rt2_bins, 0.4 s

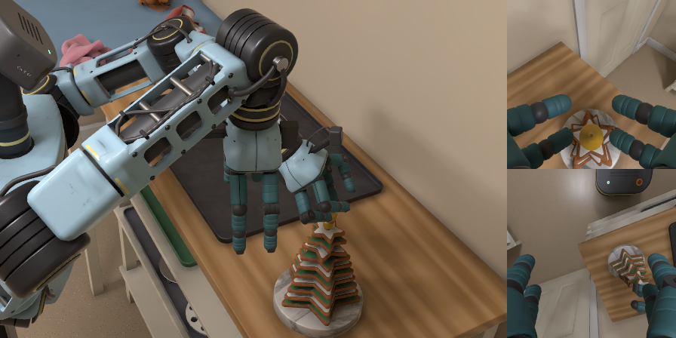R 398 -259 370, 0 0 -100, 0 100 0, 112, tips 19 -66 131, 19 66 131, -19 66 131, -19 -66 131. L 573 -118 230, 68 -30 -67, -40 -91 0, 33, tips 19 25 109, 19 -25 109, -19 -25 109, -19 25 109. Base. Camera 310 -882 912, 12 78 -61, 99 -12 4

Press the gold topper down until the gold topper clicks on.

0 128 128 128 128 128 128 0 128 128 128 128 128 128 128 128 128 128 128 128 128 128 129 128 128 128 179 128 128 128 128 128 128 128 128 128 128 128 128 128 128 128
